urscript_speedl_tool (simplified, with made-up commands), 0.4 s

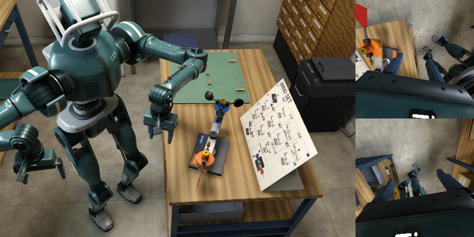R -406 917 561, 0 100 -1, -98 -1 -19, 110. L -28 907 733, 0 100 -1, -95 1 31, 60. Base. Camera 1182, 3 74 67, 100 -4 0

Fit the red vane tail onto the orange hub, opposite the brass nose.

halt
